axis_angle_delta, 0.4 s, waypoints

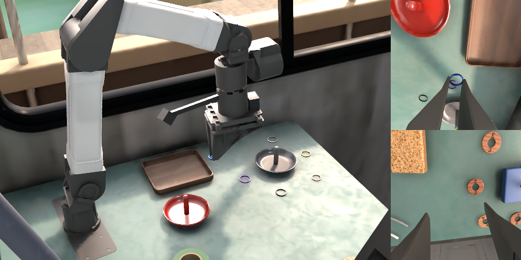R 398 -292 122, -6 6 -100, 1 100 6, 75. L 335 270 86, 5 -2 -100, 26 97 -1, 18. Camera -87 -489 710, 38 75 -55, 88 -47 -4

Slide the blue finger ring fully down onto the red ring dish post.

right position: 0.0 0.0 0.0
left position: -8.2 -5.1 -0.9; rotation: -0.57 -0.59 -0.57 2.0; gripper: 0.8
